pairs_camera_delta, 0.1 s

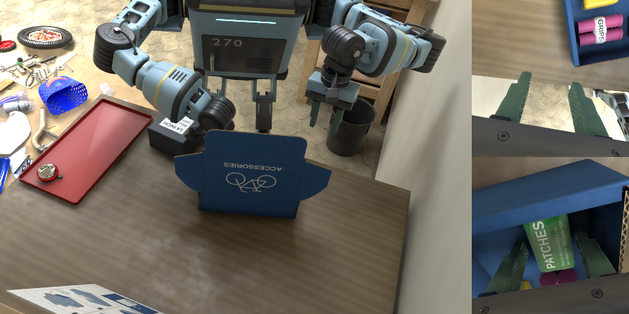R -19 46 1152, 12 69 72, 8 -73 68, 55. L 215 -79 1045, -6 77 63, -88 -34 33, 44. Base. Camera 906, 5 -68 -73

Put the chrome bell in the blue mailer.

R: position x=+0 y=-3 z=-3 | L: position x=+0 y=+0 z=+0
